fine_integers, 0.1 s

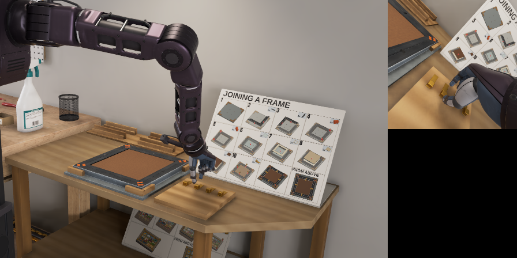R 326 -488 42, 0 0 -100, 97 -26 0, 15, tips 13 20 104, 13 58 105, 5 36 63, -8 34 55, -17 33 50. Base. Camera -907 -792 585, 92 24 -29, 27 -96 6
32642,-48820,4177,24888,19123,4,1457,1271,2020,10414,1308,5826,10497,523,3647,6274,-848,3425,5494,-1741,3313,4989,0,0,0

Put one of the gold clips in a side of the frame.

32624,-48850,3566,24887,19125,-8,1095,1271,2420,10414,1308,5526,10497,517,3722,6234,-852,3424,5494,-1708,3316,5000,5,9,0
